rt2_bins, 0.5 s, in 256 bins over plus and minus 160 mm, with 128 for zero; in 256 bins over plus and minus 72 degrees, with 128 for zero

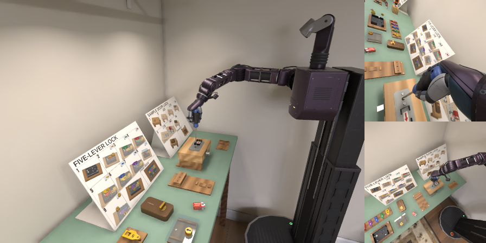R 591 14 254, -7 8 -99, 84 54 -1, 20, tips 13 19 104, 20 53 105, 5 52 105, -8 36 47, -18 35 43. Base. Camera 479 1021 652, 16 -92 -37, -99 -17 -2

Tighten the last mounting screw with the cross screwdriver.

0 126 118 126 128 127 165 239 126 128 129 128 128 128 128 128 128 128 128 128 128 128 128 128 128 128
